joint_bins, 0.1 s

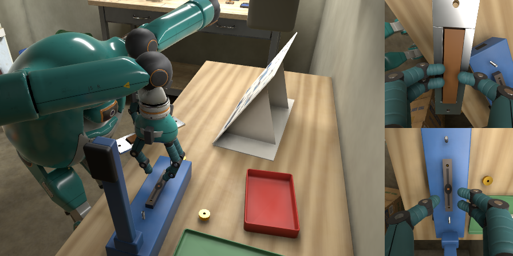R joints 143 71 -91 100 114 -92 40, 511 -177 123, 0 0 -100, 95 31 0, 28, tips 0 -23 146, 12 22 146, -12 22 147. L joints 151 38 -86 101 -60 84 76, 390 -63 119, 1 1 -100, 96 -28 1, 18, tips 0 22 130, 12 -14 132, -12 -14 131. Torso joints 325. Base. Camera 859 -596 588, -44 71 -55, 84 54 2

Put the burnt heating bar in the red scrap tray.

127 129 128 130 128 129 130 57 128 128 128 128 128 128 128 128 128 128 128 128 128 128 128 128 7 128 128 128 128 128 128 128 128 128 128 128 128 128
